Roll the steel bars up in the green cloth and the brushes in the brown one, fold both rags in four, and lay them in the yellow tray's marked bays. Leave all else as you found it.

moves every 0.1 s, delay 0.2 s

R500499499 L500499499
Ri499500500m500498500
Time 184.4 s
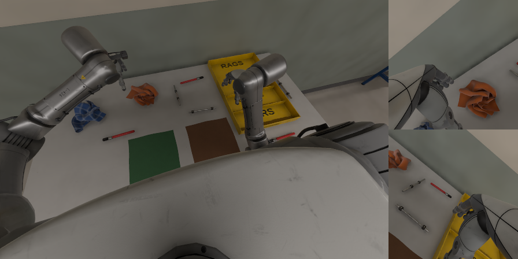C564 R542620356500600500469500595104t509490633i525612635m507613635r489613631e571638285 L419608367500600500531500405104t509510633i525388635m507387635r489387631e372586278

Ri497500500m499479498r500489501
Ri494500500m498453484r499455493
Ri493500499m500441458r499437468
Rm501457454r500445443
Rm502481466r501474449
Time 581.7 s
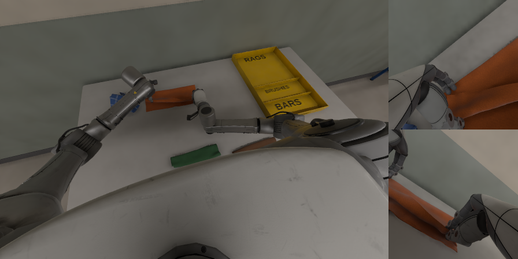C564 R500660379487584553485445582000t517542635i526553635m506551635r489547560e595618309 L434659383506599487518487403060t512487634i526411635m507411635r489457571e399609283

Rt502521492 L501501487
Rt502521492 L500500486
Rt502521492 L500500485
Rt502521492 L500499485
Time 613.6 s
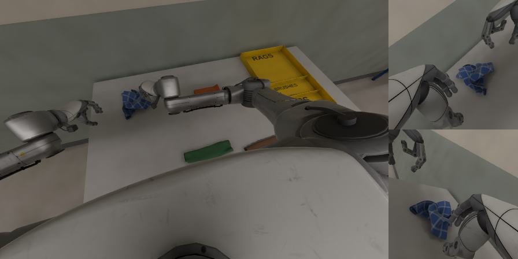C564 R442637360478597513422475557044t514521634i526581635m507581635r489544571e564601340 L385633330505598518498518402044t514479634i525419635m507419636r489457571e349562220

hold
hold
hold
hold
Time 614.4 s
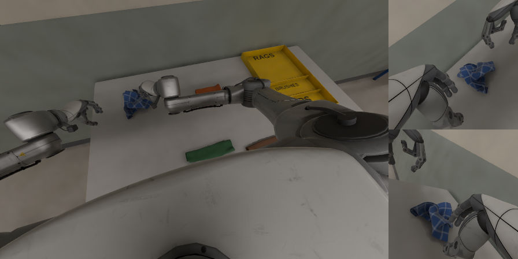C564 R441637359477597512422474557044t514521634i526581635m507581635r489544571e561601339 L385632330504598517498517402044t514479634i525419635m507419636r489457571e347562219

R498500503497499501500t500502500i500498500m500498500
R495501509494498501500t501504500i500496500m500496500
R492503516490497502500t501504500i500496500m500496500
R490504520487497503500t501504500i500496500m500496500
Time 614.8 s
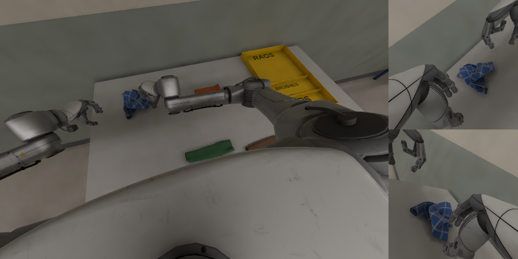C564 R440637360476597509422475557042t514521634i525580635m507580635r489544571e560600340 L384632330504598517498518402044t514479634i525419635m507419636r489457571e346562219

R489504522485496504500t501503500i500496500m500496500
R489504523484496505500t501503500i500496500m500496500
R488504523484496505500t501503500i500497500m500496500
R488505523484496504500t500499500i500501500m500501500
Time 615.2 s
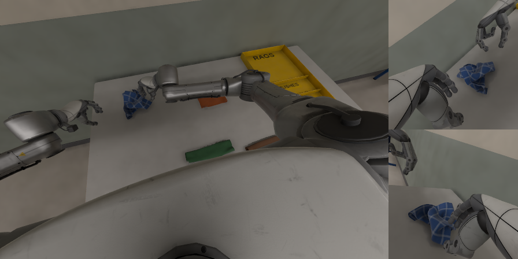C564 R435640368473596490420483557032t515526634i526574635m507575635r489544571e556592345 L385632330504598517498517402044t514479634i525419635m507419636r489457571e346562219

R488505523485496504500t500504500i500498500m500498500r500500499
R488506523485497504500t500500501i500499500m500499500r500500501
R487508520486499504500t500501500i500499500m500499500r500500501
R487510516486500504500t500507498i500496499m500496499r500500499
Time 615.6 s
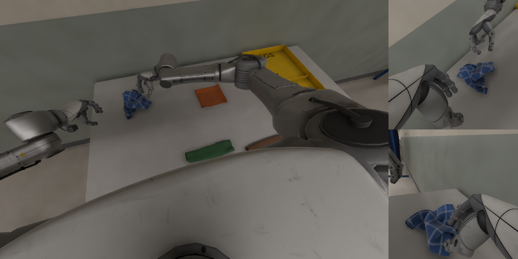C564 R429642377469589466417492555028t515528634i526572635m507573635r489544571e546581350 L385632330504598517498517402044t514479634i525419635m507419636r489457571e346562218

R488512512487499504500t500501499i500500501m500500501r500500499
R489513508489499503500i500500501
R493514504492500502500t499497501m500502501r500500501
R497513501496500501500
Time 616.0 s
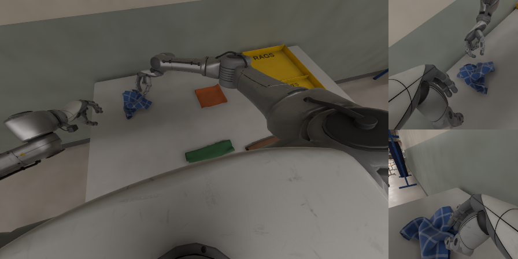C564 R423647383464578449416498555023t516532633i526571635m507570635r489544571e529585345 L385632329504598517498517402044t514479634i525419635m507419636r489457571e347562218

R500512499
R501511498500500500500i500500499
R502511499
R501511498
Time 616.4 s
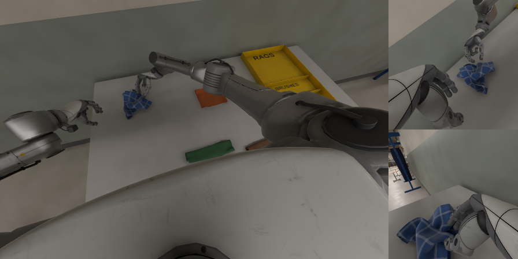C564 R422653384463574444416500554026t515529634i526571636m507572636r489544571e520587341 L385632329504598517498517402044t514479634i525419635m507419636r489457571e347562218

R501508498
R502505497
hold
hold
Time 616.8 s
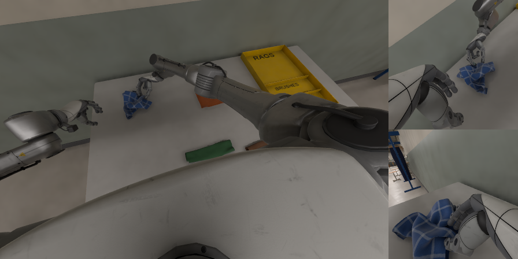C564 R421657384463574444416500554026t515529634i526571635m507572636r489544571e512586337 L385632329504598517498517402044t514479634i525419635m507419636r489457571e347562218

hold
hold
hold
Rt500502500m500498499
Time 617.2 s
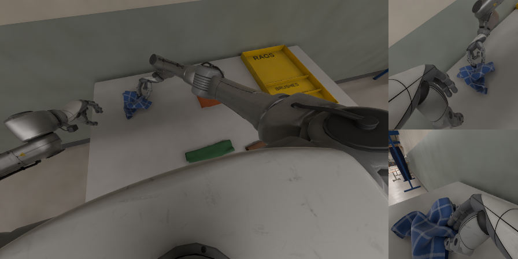C564 R421658384463574444416500554026t515529634i526571635m507572636r489544571e512586337 L385632330504598517498517402044t514479634i525419635m507419636r489457571e347562218

Rt501505500i500496500m500494499
Rm500495500
Rt501504500m500496500
Rt501504500i500496500m500496500
Ri500496500m500495500
Rt501504500i500496500
